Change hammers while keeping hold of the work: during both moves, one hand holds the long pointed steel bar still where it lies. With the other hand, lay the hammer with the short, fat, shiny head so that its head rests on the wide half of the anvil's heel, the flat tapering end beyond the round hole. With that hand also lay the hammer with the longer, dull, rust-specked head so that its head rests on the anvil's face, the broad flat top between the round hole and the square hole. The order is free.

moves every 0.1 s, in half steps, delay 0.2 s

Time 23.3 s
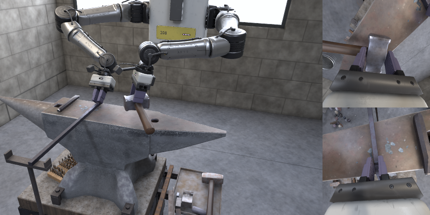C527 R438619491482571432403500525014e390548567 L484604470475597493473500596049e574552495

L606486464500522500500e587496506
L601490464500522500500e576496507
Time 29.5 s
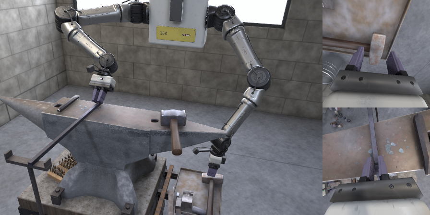C527 R438619491482571432403500525014e390548567 L571711493489599500523502597060e616599521

L497528499
L498516501
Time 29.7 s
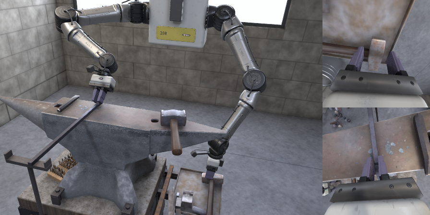C527 R438619491482571432403500525014e390548567 L570715494489599500523502597060e613603522

hold
hold
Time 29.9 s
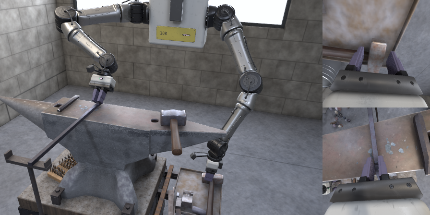C527 R438619491482571432403500525014e390548567 L570718494489599500523502597060e610605524

L500502500500500500460
L500502500500500500460
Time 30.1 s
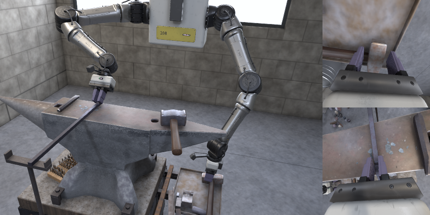C527 R438619491482571432403500525014e390548567 L570719494489599500523503597059e610605524

L500502500503500501460
hold
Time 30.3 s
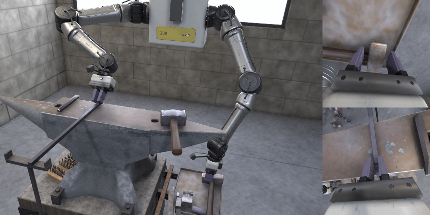C527 R438619491482571432403500525014e390548567 L570719494489599499523503597059e610605524

hold
L500504504500500500460
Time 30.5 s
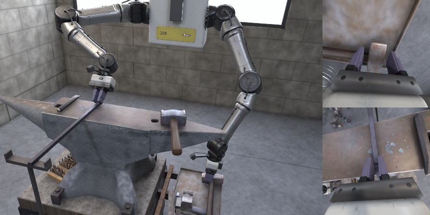C527 R438619491482571432403500525014e390548567 L570719494489599500523503597059e610605524

L500504504500500500460
L500502500502500499490
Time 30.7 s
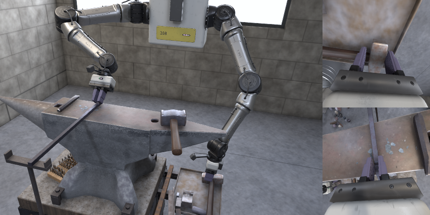C527 R438619491482571432403500525014e390548567 L569718493489599500523503597046e610605524

L500496500500500500490
L500484500500500500490
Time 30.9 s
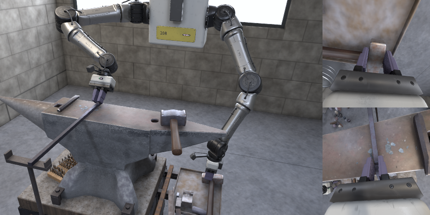C527 R438619491482571432403500525014e390548567 L570719494489599500523503597039e610605524

L500468500
L502450495500500500500e530462480
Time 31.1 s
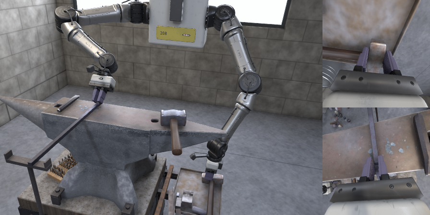C527 R438619491482571432403500525014e390548567 L570719494489599500523503597039e610605524

L502446490
L502440492
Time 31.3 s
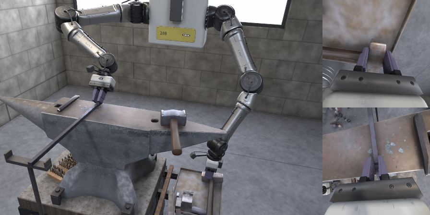C527 R438619491482571432403500525014e390548567 L569717495489599501523502597039e612604523

L503454496
L502474495
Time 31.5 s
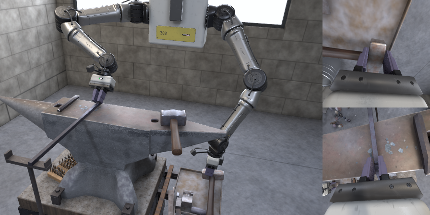C527 R438619491482571432403500525014e390548567 L569711494489599501523502597039e615600521

hold
L500494496
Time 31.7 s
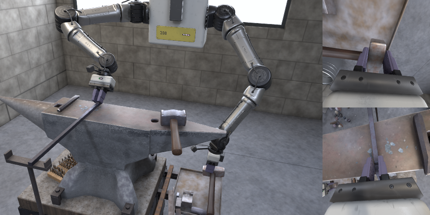C527 R438619491482571432403500525014e390548567 L570706494489599501523502597039e618596520

hold
L504480495496498497500
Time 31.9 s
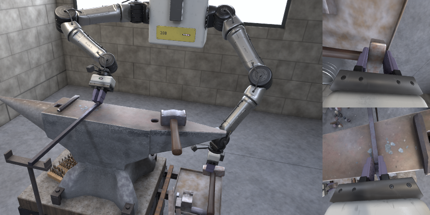C527 R438619491482571432403500525014e390548567 L570706494489599501523502597039e618596520

L509458495496496497500
L514428492497494499500
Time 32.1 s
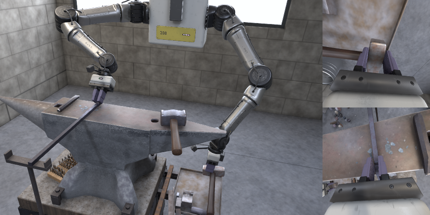C527 R438619491482571432403500525014e390548567 L569706494489599501523502597039e618596520

L519404490500492500500
L521390489499492498500
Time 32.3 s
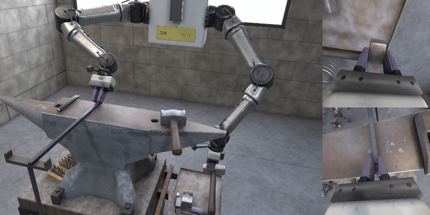C527 R438619491482571432403500525014e390548567 L570703494489599500521502598039e621594520

L522384491497492499500e560432498
L522384491498490501500e558430503
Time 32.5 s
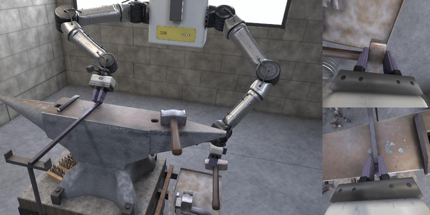C527 R438619491482571432403500525014e390548567 L572694494489599500518502598039e627589519

L523384492500490500500e555434509
L520384491499490498500e550438514
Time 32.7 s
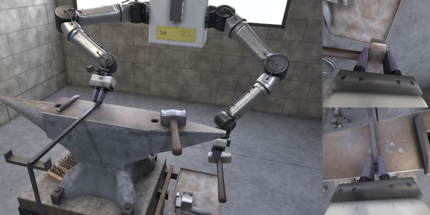C527 R438619491482571432403500525014e390548567 L574682493490599499515503599039e634581519

L519382492497490499500e547438516
L514382492498492501500
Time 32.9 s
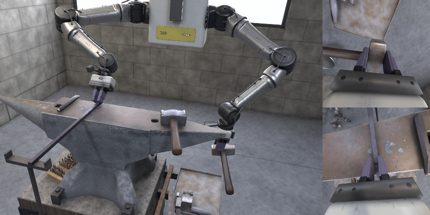C527 R438619491482571432403500525014e390548567 L576673492489599499512502599039e640574520

L512382493500494500500
L511380494
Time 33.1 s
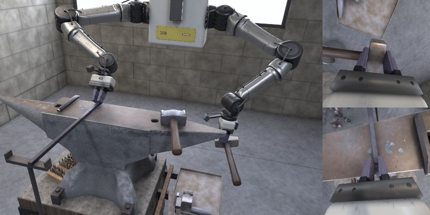C527 R438619491482571432403500525014e390548567 L578659492490599498507503600039e645568522

L508380494
L504380495497500499500
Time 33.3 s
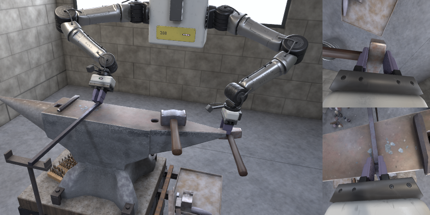C527 R438619491482571432403500525014e390548567 L579650492489599498505502600039e649562524

L503380496
L495380496e514456509
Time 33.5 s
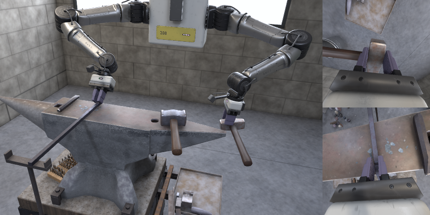C527 R438619491482571432403500525014e390548567 L581635491490599499504502600039e653557526

L486382494e504458498
L464388492498502501500e488466482
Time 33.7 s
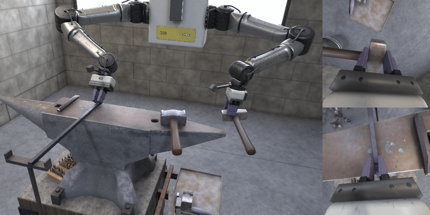C527 R438619491482571432403500525014e390548567 L581623491490599498504502600039e655553528

L440402489e468476461
L417424485499504503500e449480443
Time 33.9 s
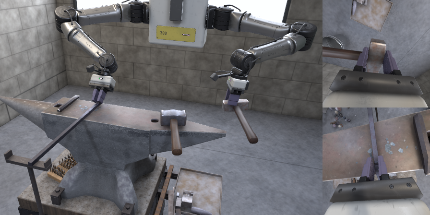C527 R438619491482571432403500525014e390548567 L579611491490599498504502600039e656549528

L401446485499506503500e432484432
L392468485499506503500e416492427
